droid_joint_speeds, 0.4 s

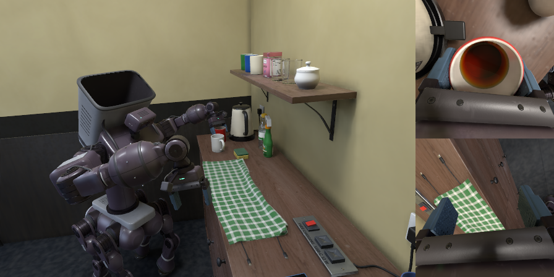R joints 128 68 -62 79 -96 97 104, 866 -250 1052, 26 -1 -97, -87 -43 -23, 94. L joints -24 46 86 124 104 -91 -33, 352 599 946, 43 -17 -89, -40 -92 -1, 79. Torso joints 62. Camera 1368 -771 1509, -60 73 -33, 79 62 -6

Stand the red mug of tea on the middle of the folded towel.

[0.00, 0.00, 0.00, 0.00, 0.00, 0.00, 0.00, 0.00, -0.01, 0.02, 0.04, 0.00, 0.03, -0.02, 0.02, 0.26, 0.000]
